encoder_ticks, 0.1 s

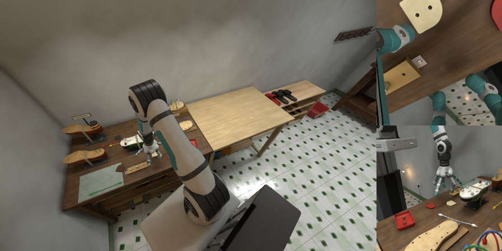R joints 4 50 108 -1 22 -166, 545 -32 88, 0 -1 -100, -96 29 0, 77, tips 0 -54 147, 112 -37 129, 25 34 144, -26 35 145, -112 -37 129. Torso joints 834. Base. Camera 1 133 978, 49 -45 -75, -68 -74 0
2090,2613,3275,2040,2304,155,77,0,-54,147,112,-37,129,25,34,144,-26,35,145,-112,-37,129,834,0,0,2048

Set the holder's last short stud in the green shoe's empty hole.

2026,2623,3248,2050,2316,146,59,0,-45,146,112,-37,129,18,25,133,-19,27,134,-113,-37,129,834,0,0,2048
